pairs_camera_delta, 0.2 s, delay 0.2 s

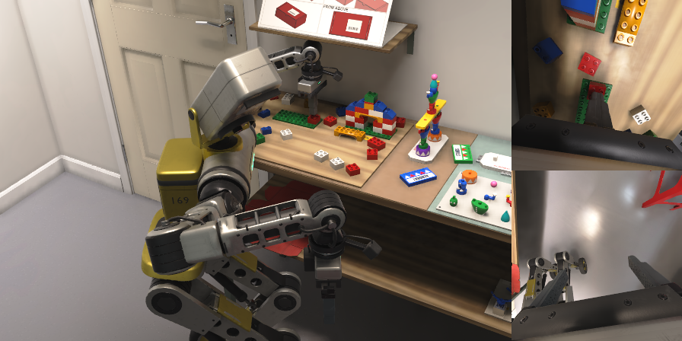R 143 247 1270, 8 83 55, -6 56 -83, 110. L 189 -197 2115, 7 83 55, -54 50 -68, 0. Base. Camera 1074, -8 -83 -55

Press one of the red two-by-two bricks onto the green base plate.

R: position x=+0 y=+0 z=+0 | L: position x=+1 y=+11 z=+7 rotation rx=+0.1 ry=+0.0 rz=+0.0 grip=+1
